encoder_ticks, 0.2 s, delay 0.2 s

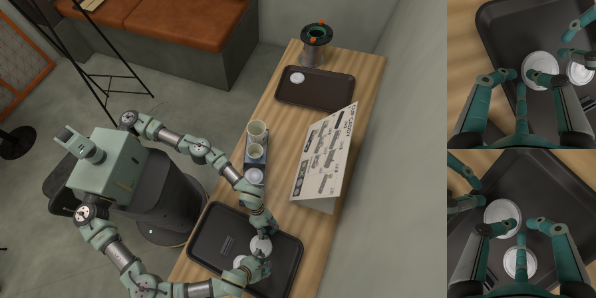R joints 93 33 -98 57 -88 68 -91, 715 -220 47, 34 39 -85, 8 -92 -39, 20, tips 0 -18 146, 16 9 146, -15 9 147. L joints 88 -9 -83 29 -109 71 -77, 719 -110 48, 33 -41 -85, -12 -91 39, 20, tips 0 18 147, 16 -9 147, -16 -9 146. Torso joints 235. Base. Camera 725 -243 1130, -23 40 -89, 96 23 -15
3101,2428,936,2695,1047,2820,1013,20,0,-18,146,16,9,146,-15,9,147,3047,1951,1101,2379,809,2862,1167,20,0,18,147,16,-9,147,-16,-9,146,235,0,0,2048

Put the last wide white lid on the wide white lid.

3092,2435,936,2708,1044,2807,1022,20,0,-18,146,16,9,146,-16,9,146,3035,1981,1088,2453,788,2845,1234,20,0,18,146,15,-9,146,-16,-9,146,235,0,0,2048
